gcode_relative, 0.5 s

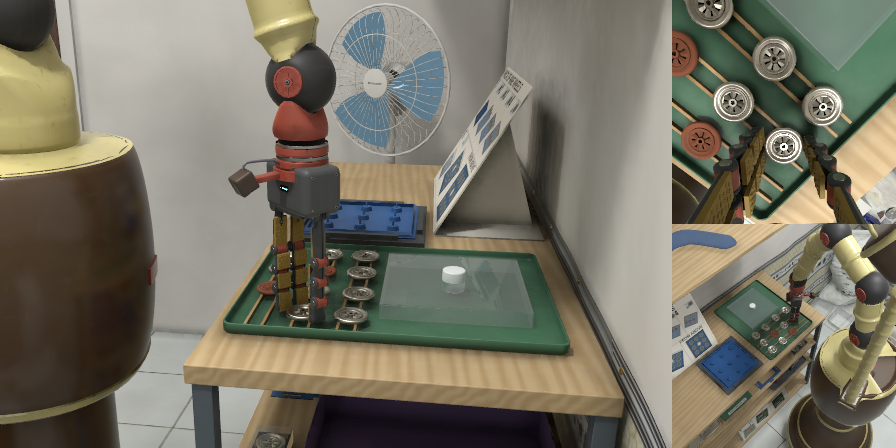R 421 -172 32, 0 0 -100, 53 -85 0, 43. Camera 394 -990 388, 8 95 -30, 100 -8 0

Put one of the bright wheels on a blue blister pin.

G91 G1 X0.2 Y0.1 Z10.4 A0.0 B0.0 C0.0 S33.0
